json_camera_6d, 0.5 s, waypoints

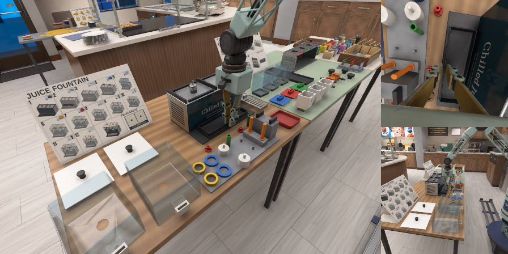R 179 -32 870, 6 79 61, -62 -45 64, 15. Base. Camera 558, -6 -79 -61
{"arm": {"position": [0.179, -0.032, 0.870], "rotation": [-0.782, 0.422, -0.459, -0.620, -0.450, 0.642], "gripper": 0.015}, "base": [0.000, 0.000, 0.000]}

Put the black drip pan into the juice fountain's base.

{"arm": {"position": [0.178, -0.040, 0.864], "rotation": [-0.788, 0.416, -0.455, -0.613, -0.450, 0.650], "gripper": 0.014}, "base": [0.000, -0.001, 0.000]}
